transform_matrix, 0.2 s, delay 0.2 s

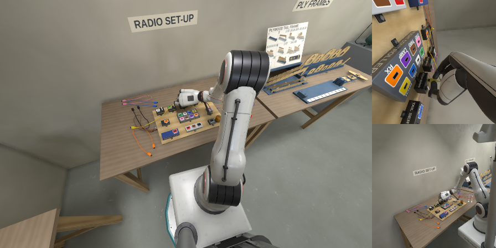R 680 4 61, 75 14 -65, -7 99 14, 0, tips 24 53 154, 26 81 157, 9 64 89, -15 61 79, -32 60 72. Base. Camera 12 138 715, 57 -14 -81, -25 -97 0
matrix: -0.662 -0.066 0.747 0.680 0.061 0.988 0.142 0.004 -0.747 0.140 -0.650 0.061; gripper: 0.000; thumb: 0.024 0.053 0.154; index: 0.026 0.081 0.157; middle: 0.009 0.064 0.089; ring: -0.015 0.061 0.079; little: -0.032 0.060 0.072
base: 0.000 0.000 0.000

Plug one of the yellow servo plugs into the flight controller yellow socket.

matrix: -0.677 -0.038 0.735 0.680 0.050 0.994 0.097 0.005 -0.735 0.102 -0.671 0.054; thumb: 0.028 0.075 0.142; index: 0.031 0.058 0.143; middle: 0.009 0.065 0.088; ring: -0.015 0.062 0.078; little: -0.031 0.060 0.072
